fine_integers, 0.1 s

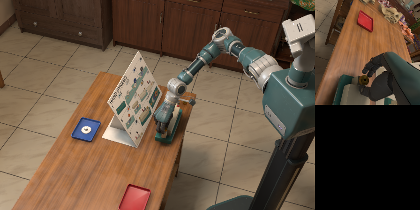R 391 -359 91, 0 -2 -100, 83 55 -1, 26, tips 16 26 125, 24 67 126, 7 66 125, -10 41 59, -22 40 54. Base. Camera 969 752 1481, -31 -64 -70, -92 38 6
39061,-35867,9129,14798,27578,-274,2564,1574,2594,12451,2440,6692,12555,653,6625,12488,-990,4122,5892,-2199,3988,5413,0,0,0

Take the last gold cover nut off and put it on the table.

38928,-35647,9057,18521,25288,-98,2483,1640,2692,12436,2438,6704,12554,652,6544,12481,-1000,4114,5960,-2178,3961,5501,4,0,-3
